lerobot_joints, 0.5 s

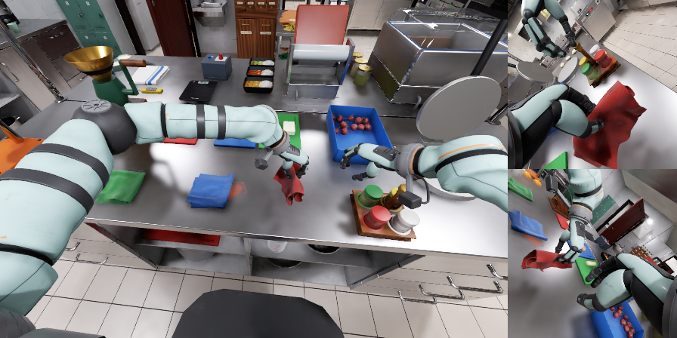R joints 35 77 -28 133 78 -58 44, 430 -194 1062, 20 16 -97, 76 59 26, 23, tips 13 22 104, 18 57 106, 3 57 105. L joints 87 33 -83 87 111 -49 -4, 467 -69 983, 1 -1 -100, -11 99 -1, 3, tips 13 -31 103, 18 -46 105, 3 -46 104. Torso joints 301. Base. Head 6 46. Camera 109 6 1426, 64 7 -76, 10 -100 -1
{"right_j1.pos": 35.3, "right_j2.pos": 77.2, "right_j3.pos": -28.5, "right_j4.pos": 133.1, "right_j5.pos": 77.6, "right_j6.pos": -57.7, "right_j7.pos": 43.9, "right_grip.pos": 28, "right_thumb_x.pos": 12.9, "right_thumb_y.pos": 21.7, "right_thumb_z.pos": 104.4, "right_index_x.pos": 17.8, "right_index_y.pos": 56.9, "right_index_z.pos": 105.6, "right_middle_x.pos": 3.2, "right_middle_y.pos": 56.7, "right_middle_z.pos": 105.2, "left_j1.pos": 86.7, "left_j2.pos": 32.5, "left_j3.pos": -82.8, "left_j4.pos": 86.9, "left_j5.pos": 111.3, "left_j6.pos": -49.0, "left_j7.pos": -4.4, "left_grip.pos": 3, "left_thumb_x.pos": 13.5, "left_thumb_y.pos": -31.0, "left_thumb_z.pos": 103.4, "left_index_x.pos": 18.5, "left_index_y.pos": -46.3, "left_index_z.pos": 104.6, "left_middle_x.pos": 3.3, "left_middle_y.pos": -46.1, "left_middle_z.pos": 104.3, "t1.pos": 301.0, "forward.pos": 0.0, "left.pos": 0.0, "turn_left.pos": 0.0, "pan.pos": 5.6, "tilt.pos": 45.8}

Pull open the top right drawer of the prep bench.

{"right_j1.pos": 35.3, "right_j2.pos": 77.2, "right_j3.pos": -28.5, "right_j4.pos": 133.1, "right_j5.pos": 77.7, "right_j6.pos": -57.7, "right_j7.pos": 43.8, "right_grip.pos": 28, "right_thumb_x.pos": 13.0, "right_thumb_y.pos": 21.9, "right_thumb_z.pos": 104.5, "right_index_x.pos": 17.8, "right_index_y.pos": 57.3, "right_index_z.pos": 105.5, "right_middle_x.pos": 3.2, "right_middle_y.pos": 56.7, "right_middle_z.pos": 105.2, "left_j1.pos": 92.1, "left_j2.pos": 44.6, "left_j3.pos": -88.9, "left_j4.pos": 107.6, "left_j5.pos": 91.8, "left_j6.pos": -43.1, "left_j7.pos": 27.7, "left_grip.pos": 0, "left_thumb_x.pos": 14.4, "left_thumb_y.pos": -44.4, "left_thumb_z.pos": 98.3, "left_index_x.pos": 17.4, "left_index_y.pos": -37.7, "left_index_z.pos": 101.2, "left_middle_x.pos": 3.6, "left_middle_y.pos": -41.5, "left_middle_z.pos": 102.3, "t1.pos": 301.0, "forward.pos": 0.0, "left.pos": 0.1, "turn_left.pos": 0.0, "pan.pos": 5.7, "tilt.pos": 45.8}
